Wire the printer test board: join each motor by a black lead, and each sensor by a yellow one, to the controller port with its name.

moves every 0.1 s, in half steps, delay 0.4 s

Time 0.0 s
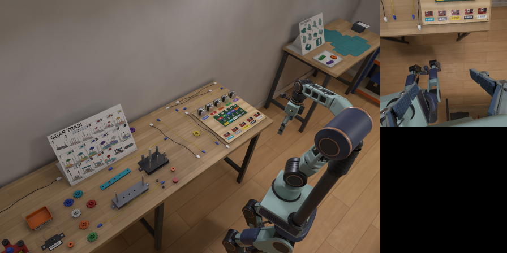C545 R650777534500600500559500580138e668686451

hold
R500494500
R500482500e500482500
R500464500e500464500
R500454500e500456500
R500450500e501458499
R500452500e501458499
R500462500e499458501
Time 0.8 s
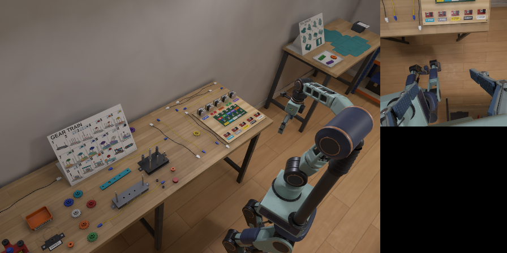C545 R650774534500600500559500580138e668685450

R500476500e496460504
hold
hold
hold
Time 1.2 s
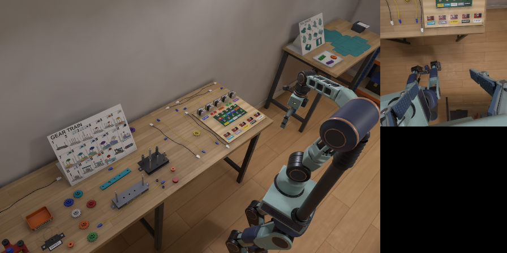C545 R650764534500600500560500580138e668676450

hold
hold
R501496510
R500490524
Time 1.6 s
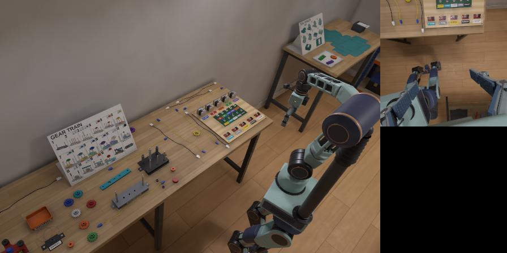C545 R650762534500600500559500580138e668671451

R499482547
R498478561499500501500
R497478556
R499480544e353496540
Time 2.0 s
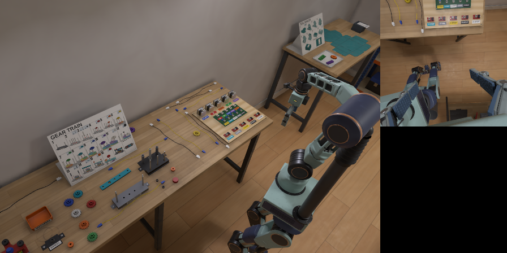C545 R651761536500600500560500580138e667670451

R501484537e362508543
R502490538e405516547
R502486547e443516548
R502476557
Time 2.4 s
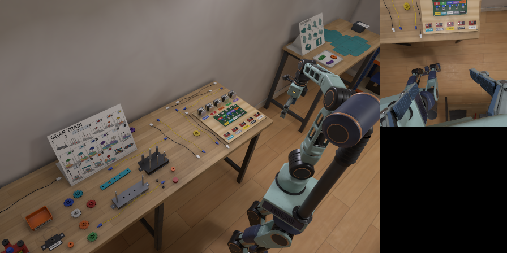C545 R650756548500600499559501580138e640667463

R501476558
R500484545
R501490526
R501494510
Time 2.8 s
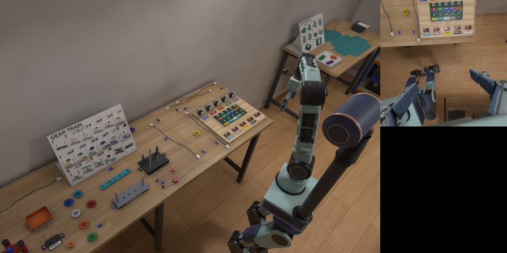C545 R651753556500600500560500580138e626670471

hold
hold
hold
hold
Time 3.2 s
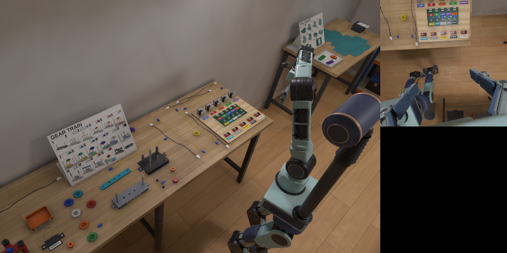C545 R651749564500600499560500580138e620674482

Re517494493
Re535488488
Re540488488
Re538490488
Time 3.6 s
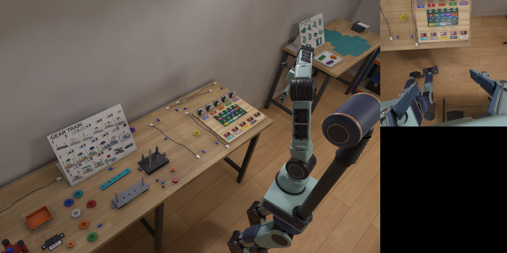C545 R651749564500600500560500580138e620674482

R500498500e535492491
Re530492492
Re527494492
Re526496493
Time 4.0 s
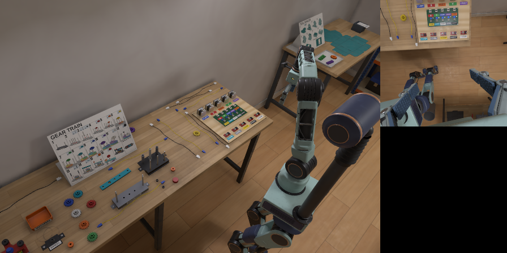C545 R651750564500600500560500580138e626672480

Re526496493
R500498500e519498494
hold
hold
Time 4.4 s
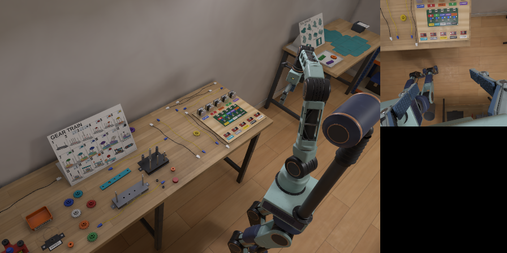C545 R651750564500600499560500580138e634671479

R500500500
hold
hold
R490502495499496496460
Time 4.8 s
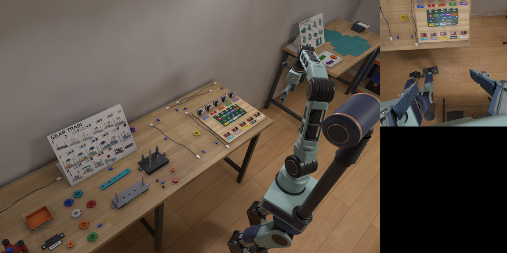C545 R651749564500600499560500580138e636671478

R477504489496494493460
R453506477492488485460
R432510469486482478460
R409514461483474469460
R393518456484470466460
R386522459486464467460
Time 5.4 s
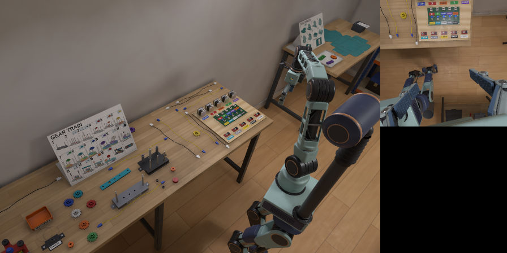C545 R649750563503600498558500582133e636670477

R387526472490458471460
R385536488493450477468
R385540500495444480500
R389544513499440484500
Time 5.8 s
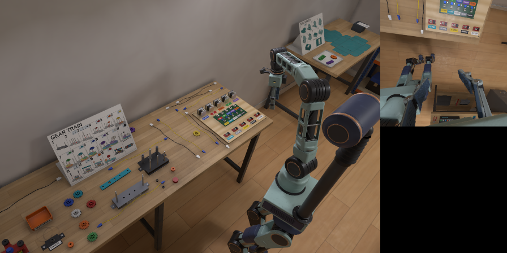C545 R630753555524597489542499591079e629671477

R391548522502436487500
R399550531503434489500
R406550541505432488500
R415550552506434489500
